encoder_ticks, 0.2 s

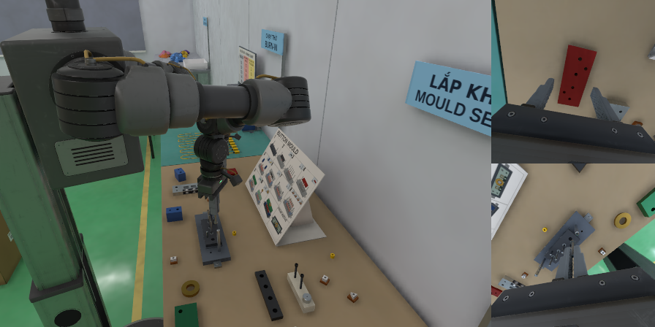R joints 84 0 -117 119 -69 -18 73, 327 -51 171, 0 -1 -100, -72 -70 0, 5. L joints 70 38 -113 58 -51 4 -76, 546 434 48, 0 0 -100, -20 -98 0, 70. Torso joints 912. Base. Camera 81 -771 728, 39 80 -46, 90 -44 0
3000,2049,716,3405,1261,1838,2878,5,2842,2477,759,2712,1463,2088,1182,70,912,0,0,2048

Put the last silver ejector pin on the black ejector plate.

2968,2015,709,3350,1272,1827,2822,0,2843,2476,759,2712,1462,2088,1182,70,912,0,0,2048
